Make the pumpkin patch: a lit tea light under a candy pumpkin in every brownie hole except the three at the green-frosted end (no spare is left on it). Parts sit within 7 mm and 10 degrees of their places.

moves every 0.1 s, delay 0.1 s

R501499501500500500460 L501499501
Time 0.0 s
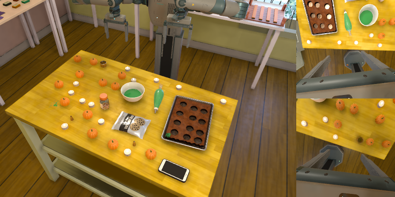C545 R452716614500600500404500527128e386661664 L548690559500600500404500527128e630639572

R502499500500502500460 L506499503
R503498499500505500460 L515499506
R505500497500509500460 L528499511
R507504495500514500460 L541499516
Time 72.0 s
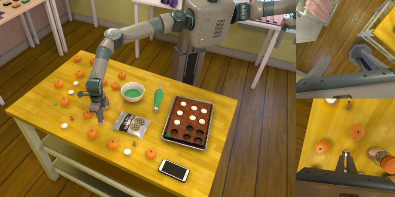C545 R440763470500600500519500598009e456677552 L713690561500600500405500468128e768648621

R531467498
R548469496
R560473495
R567478495
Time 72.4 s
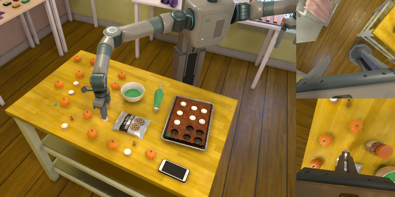C545 R448753469500600499519501598009e455675554 L713690561500600500405500468128e768648621

R570483495
R571487495
R572489494
R572492494
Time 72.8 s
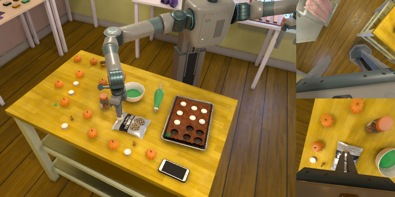C545 R471747467500600499519501598009e456675551 L713690561500600500405500468128e768648621

R573493494e516502471
R572495494
R572497494
R573498495
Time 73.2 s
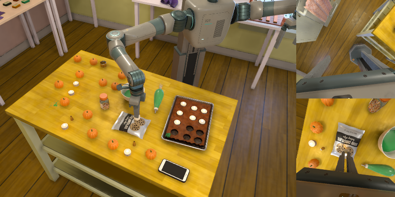C545 R495745465500600499520501598009e461676543 L713690561500600500405500468128e768648621

R573500495
R572501494
R572502494
R572503494
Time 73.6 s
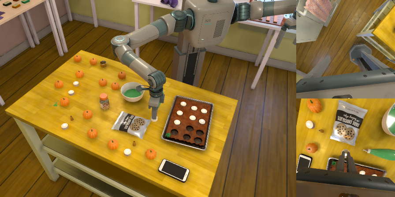C545 R519745462500600500519501598009e469678532 L714690561500600500405500468128e768648621

R572505494e540504461
R572507494e543506462
R571509494e546508463
R565511495e543509468
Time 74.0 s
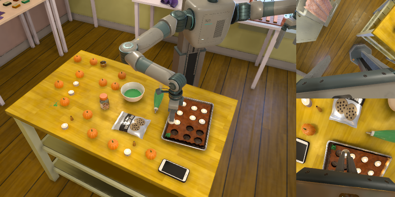C545 R543747460500600500519500598009e482680520 L714690561500600500405500468128e768648621

R557514496
R544514497
R530514499
R516511500
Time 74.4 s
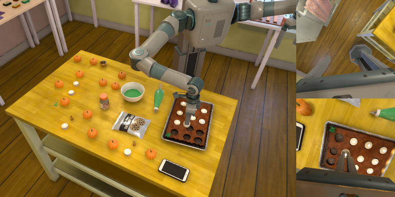C545 R563752458500600500519500598009e495683510 L714690561500600500405500468128e768648622

hold
hold
hold
hold
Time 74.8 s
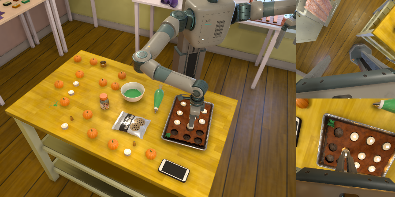C545 R567755458500600500519500598009e498685509 L714690561500600500405500468128e768648622

hold
hold
R499499501
hold
R498499501
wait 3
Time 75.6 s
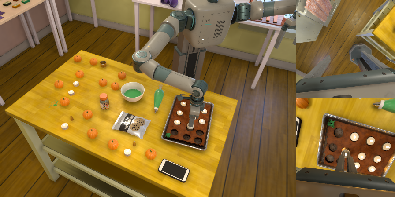C545 R567755458500600500519500598009e498685509 L714690561500600500405500468128e768648622

R500507501
R500514501
R500518501
R500516501
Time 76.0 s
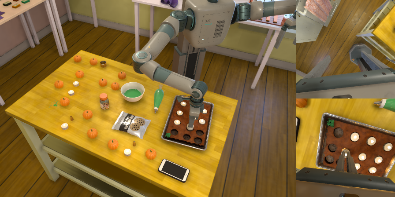C545 R567758458500600500519500598009e498686509 L714690561500600500405500468128e768648622

R500511501
R500507501500500500500
R500504501
R500502501500500500513
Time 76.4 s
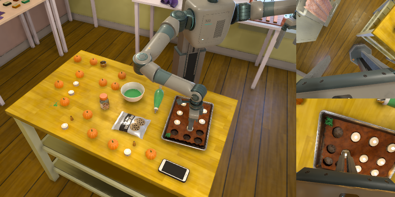C545 R567762458500600500519500598009e498688509 L714690561500600500405500468128e768648622

hold
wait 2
R499498501
R499490501
R496482499500502500500
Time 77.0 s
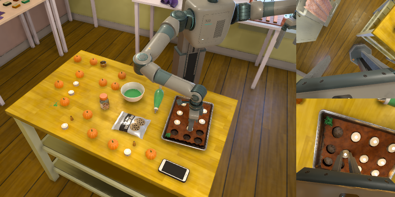C545 R567762458500600500519500598022e498688509 L714690561500600500405500468128e768648622

R484476494500507499500
R470475488500513497503
R455478482499519496500
R447482477498522496500
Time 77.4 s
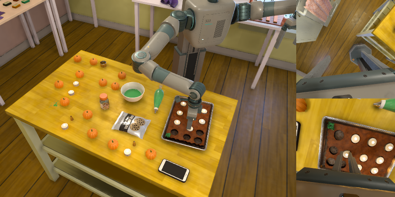C545 R563756456501600500526500597023e496685510 L714690561500600500405500468128e768648622

R443487476498523496500
R442490475497524496500
R442492475497524496500
R442494475496525496500
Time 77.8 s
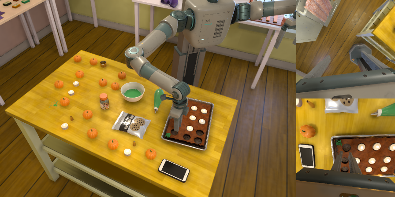C545 R542751447506600496553500585025e485683517 L714690561500600500405500468128e768648622

R442495475496525496500e484495513
R442496475496525497500
R442497475496524497500
R442499474495524497500
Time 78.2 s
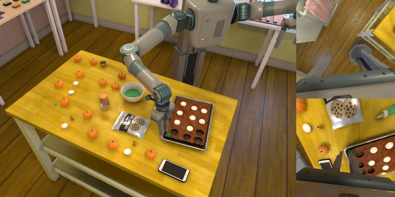C545 R523750438509599491575500566025e480682522 L714690561500600500405500468128e768648622

R442500474495524498500
R442502475495525498500
R441503475495525499500
R442505476495524499500
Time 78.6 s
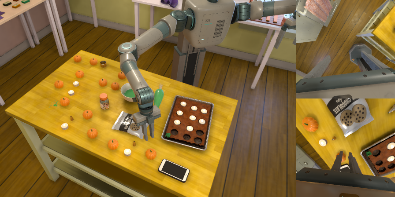C545 R506750430509598484589499546025e478682523 L714690561500600500405500468128e768648622

R446508477495523499500
R452510480495520500500
R463513484496516500500
R475514489497511501500
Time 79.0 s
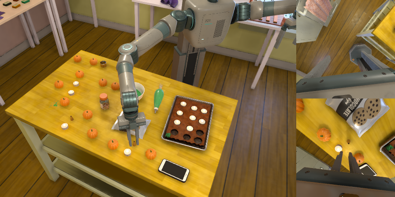C545 R488753422506597478598499521025e480683522 L713690561500600500405500468128e768648622

R486511494
hold
hold
hold
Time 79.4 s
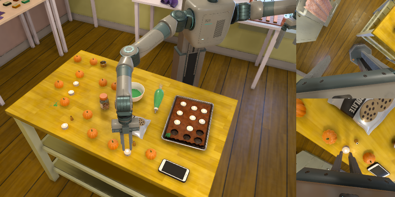C545 R481757418503597475599500511025e482685521 L713690561500600500405500468128e768648622

hold
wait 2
R502498502
hold
hold
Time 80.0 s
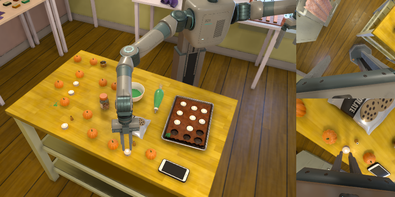C545 R481757418503597475599500511025e481685521 L713690561500600500405500468128e768648622

hold
hold
R500506501
R500513501500501499500
R501515501
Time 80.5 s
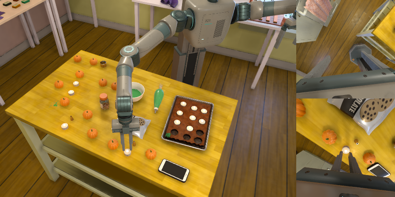C545 R481758418503597475599500511025e481685521 L714690561500600500405500468128e768648622

R501512501
hold
R500502502
hold
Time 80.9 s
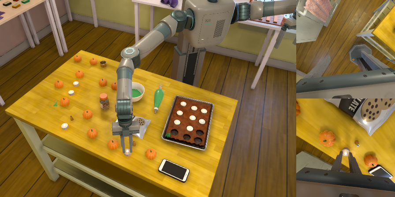C545 R481762418503597475599499511025e482687520 L713690561500600500405500468128e768648622

R500499502499500501483
hold
hold
R501498501500500500500
